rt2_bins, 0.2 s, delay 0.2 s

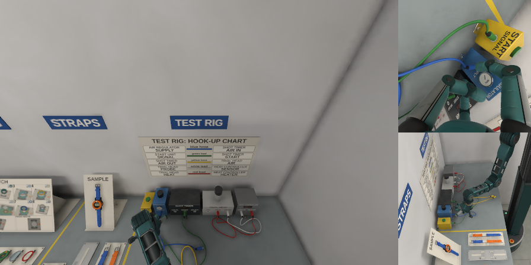R 466 226 865, 65 -2 -76, 76 -4 65, 42, tips 0 29 107, 28 16 147, -23 13 149. Base. Head 0 33. Camera 119 0 1668, 84 0 -55, 0 -100 0

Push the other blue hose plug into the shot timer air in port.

0 128 128 129 128 126 129 196 128 128 128 129 129 130 128 128 129 128 128 128 128 128
